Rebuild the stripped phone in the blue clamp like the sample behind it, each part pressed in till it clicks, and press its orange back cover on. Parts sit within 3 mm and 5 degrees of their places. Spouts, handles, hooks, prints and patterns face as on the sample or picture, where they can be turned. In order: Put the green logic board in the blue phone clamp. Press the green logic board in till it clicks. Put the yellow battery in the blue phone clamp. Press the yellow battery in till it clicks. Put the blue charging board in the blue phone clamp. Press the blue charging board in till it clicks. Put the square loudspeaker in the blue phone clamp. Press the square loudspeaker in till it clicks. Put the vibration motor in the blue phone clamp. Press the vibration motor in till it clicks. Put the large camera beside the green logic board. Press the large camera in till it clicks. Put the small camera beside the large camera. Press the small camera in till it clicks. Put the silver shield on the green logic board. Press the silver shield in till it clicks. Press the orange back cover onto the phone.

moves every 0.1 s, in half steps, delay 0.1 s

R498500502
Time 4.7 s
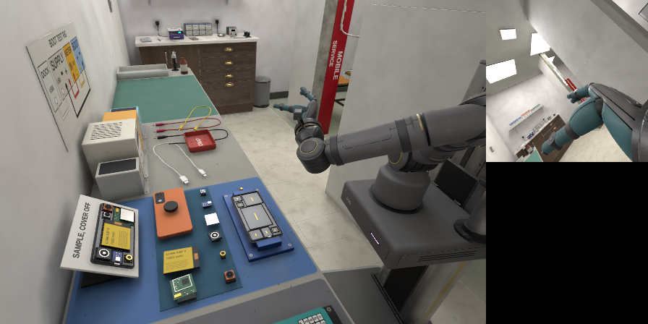C532 R531562431440488580579475556081t513490603i518589604m503590605e607546362

B505499506
B516497521
B530494538
B539493550
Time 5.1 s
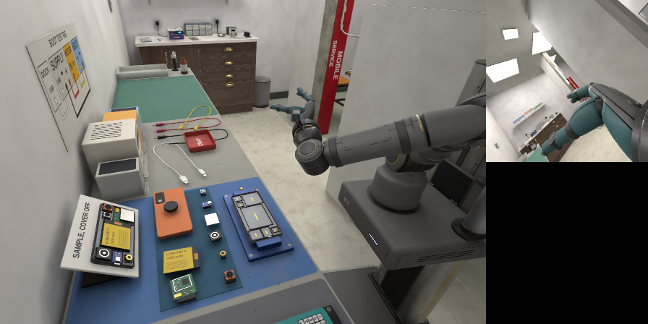C532 R524562426436488576576475560081t513490603i518589604m503590605e603546361

B542493553
B536494547
B524496531
B509498513
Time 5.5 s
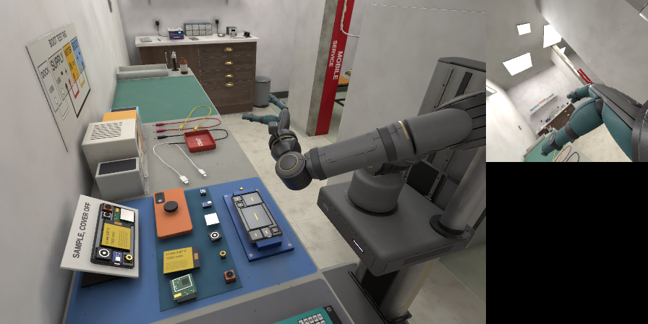C532 R506562412426489567567475570081t513490603i518589604m503590605e595546358

hold
hold
hold
hold
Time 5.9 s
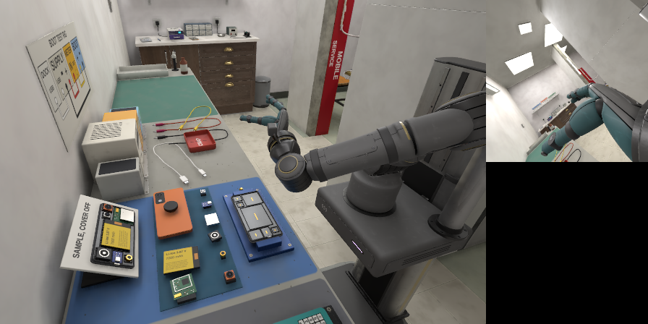C532 R507562412426488566567475570081t513490603i518589604m503590605e595546358

R498502502
R500512502e500512500
R498530502e500530500
R498548502e500548500
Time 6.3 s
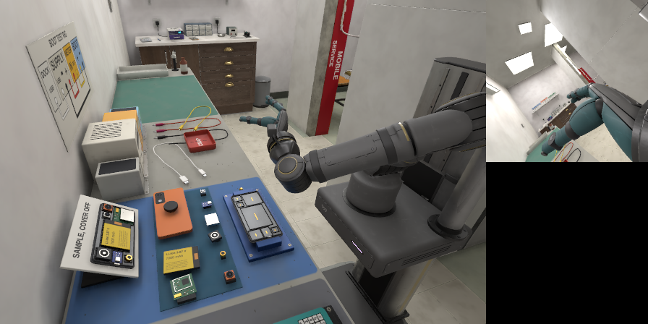C532 R507564412426488567567475570081t513490603i518589604m503590605e595547358

R498562502e498558498
R498566502e498560498
R500564502e498560498
R500556502e500556500
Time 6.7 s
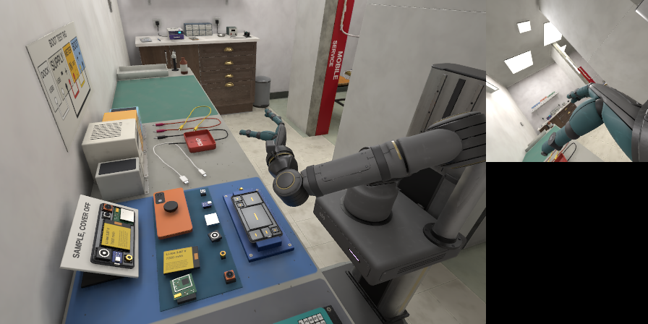C532 R507574412426488566567475570081t513490603i518589604m503590605e595557358

R500540500e503548505
hold
R498508502
hold
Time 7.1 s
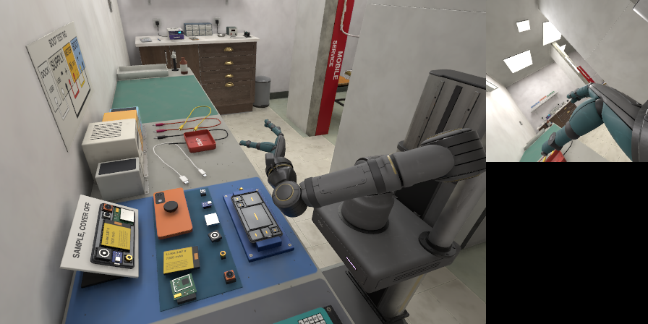C532 R507579412426488567567475570081t513490603i518589604m503590605e595563358

hold
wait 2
Rm500497500
Ri498500500m500480498
Ri496500500m501457483
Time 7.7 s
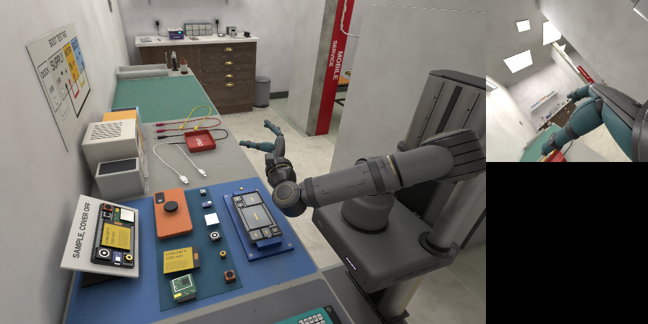C532 R507579412426488567567475570081t513490603i517589604m503584605e595563358

Ri496500500m502453463
Ri497500500m501470463
Rm501489477
hold
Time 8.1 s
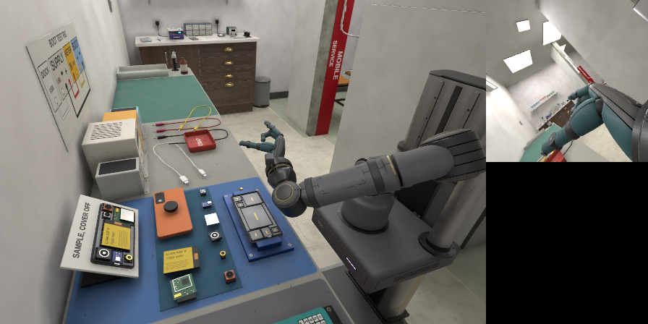C532 R507579412426488567567475570061t513490603i513589604m505538567e595563358

Rm500499495
Rt500501500i500499500
Rt500507501i500494501
Rt500510499i500489496
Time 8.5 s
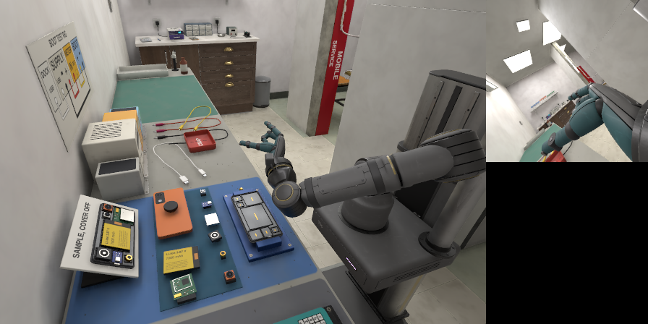C532 R507579412426488567567475570057t513492604i513586604m505537563e595563358

Rt500512494i500485489
Rt500513488i500488487
Rt500509494i499498500
Rt500499498i500501500
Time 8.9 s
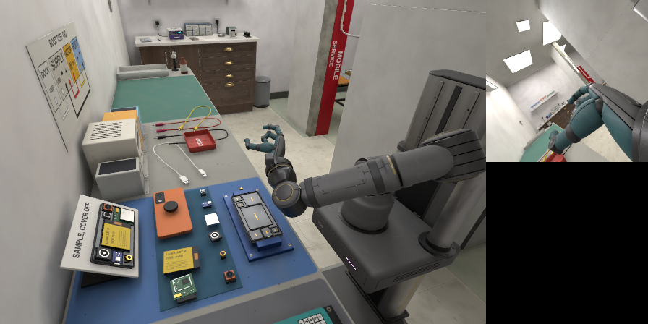C532 R507579412426488566567475570034t513507595i513571595m505537562e595563358

Rt500501496i500499496
Rt500500499i500499499
Rt500506499i500496501m500500498
Rt500501498i500499498m501500500
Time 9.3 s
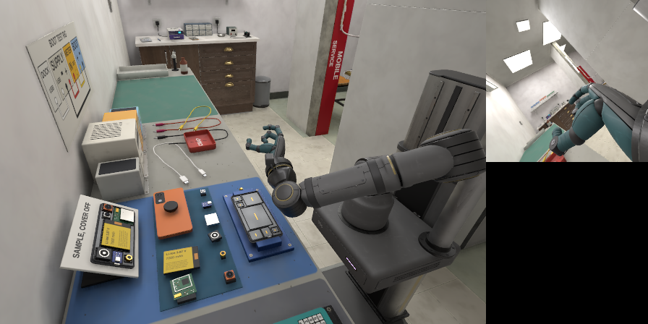C532 R507579412426488566567475570033t513508594i513571596m505537562e595563358

Rt500500499i500499499
Rt500502500i501498499m500500499
Rt500500498i500501498m499500500
Rt500502499i500499499
Rt500504499i500496499m500500498
Rt500499499i500501499m500500501
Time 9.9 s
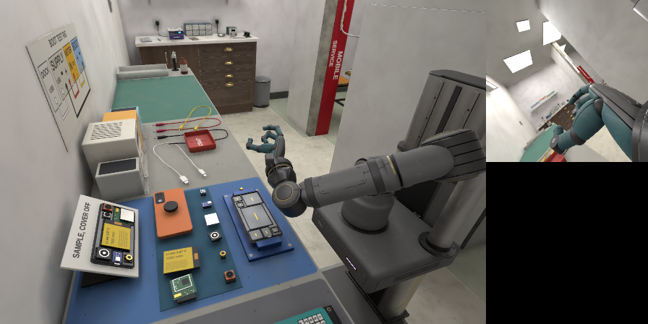C532 R507579412426488566567475570028t513511592i513568593m505537561e595563358

Rt500498499
hold
hold
hold
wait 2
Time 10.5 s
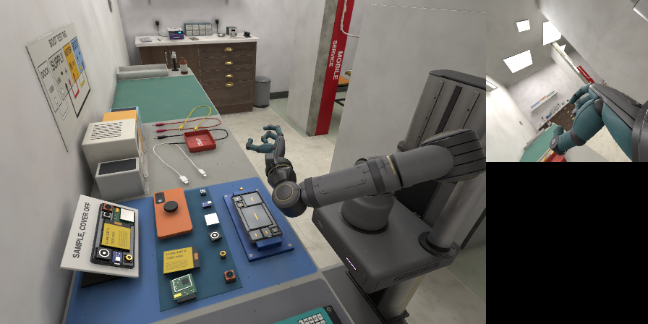C532 R507579412426488567567475570031t513509591i513570592m505537563e595563358

R498500502
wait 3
R492494499498496500500
R479484495498486502500
R461470488495474503500
R443454479493462505500
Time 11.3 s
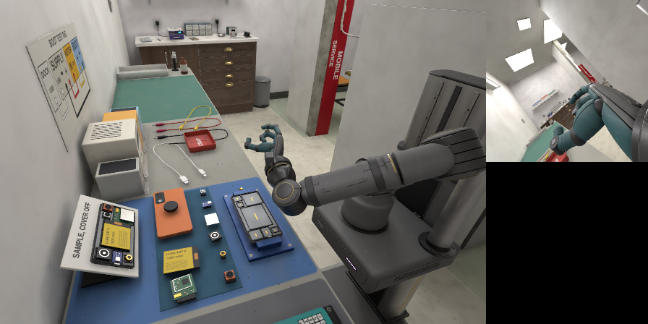C532 R504577411422489562563476574031t513509591i513570592m505537563e596562359

R426436468489448506500
R413422458489436506500
R405408449487426504500e523454560
R400402442490418502500e519450574
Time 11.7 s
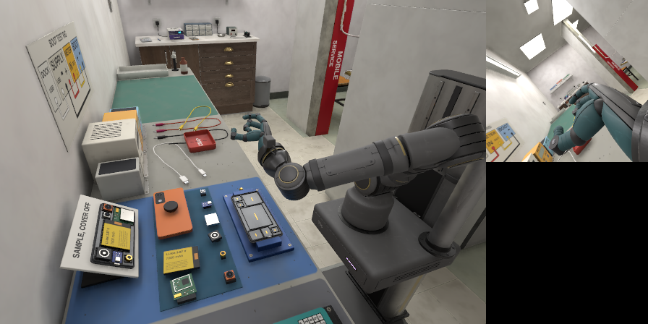C532 R490566404407489535536483592031t513509591i513570592m505537563e599556366

R399400436490412496500e513448585
R403408436493406491500e506450594
R407426435497404481500e496452603
R415454438501404470500e483456611
